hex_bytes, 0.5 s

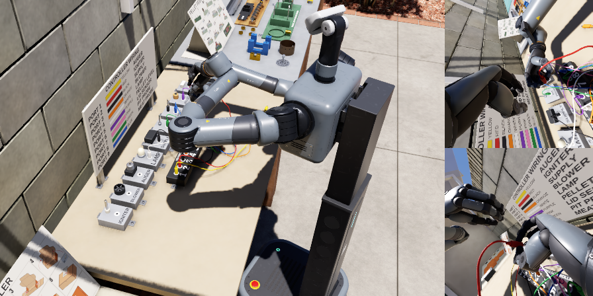R -60 1144 1565, 5 4 -100, -98 -19 -6, 0, tips 16 34 107, 25 56 109, 6 45 63, -14 43 57. L -84 1057 1539, -56 83 -1, 2 0 -100, 25, tips 16 -26 124, 25 -68 124, 6 -67 125, -13 -40 67. Base. Camera 1361, 2 66 75, 100 -3 0

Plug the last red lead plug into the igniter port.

82390F8DE83E8FB796FFF8008008008008008008008008008008008008827827397BC745793BDA800800800800800800800800800800800800800800800
